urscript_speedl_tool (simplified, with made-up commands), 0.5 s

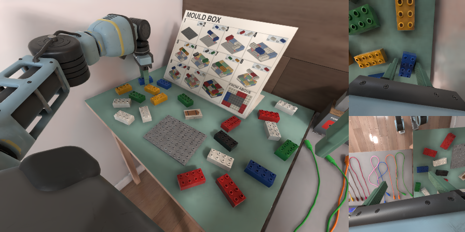R 251 167 79, 0 100 0, -82 0 57, 110. L -138 358 622, -2 100 0, -44 0 90, 45. Base. Head 35 44. Camera 376, 0 69 72, 100 0 0

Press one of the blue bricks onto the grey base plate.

right: speedl(in_tool([0.000, 0.000, 0.000, 0.00, 0.00, 0.00]), a=5)
right: rq_move(0)
left: speedl(in_tool([-0.001, 0.000, 0.001, 0.00, 0.00, 0.00]), a=5)
left: rq_move(244)
set_base([0.000, 0.000, 0.000])
set_head([0.00, 0.00])
